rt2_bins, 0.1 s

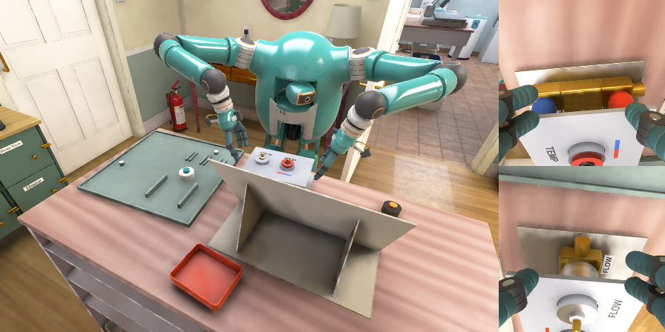R 474 -128 959, 3 33 -94, -100 -5 -4, 69, tips 0 -44 146, 12 42 146, -12 43 147. L 500 147 959, -2 -34 -94, 97 -22 5, 69, tips 0 44 146, 12 -43 146, -12 -43 147. Base. Camera 1198 101 1460, -77 -21 -60, -27 96 1

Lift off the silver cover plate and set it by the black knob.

0 128 130 122 128 128 128 114 128 128 128 128 128 128 128 128 128 128 126 121 128 128 128 114 128 128 128 128 128 128 128 128 128 128 128 128
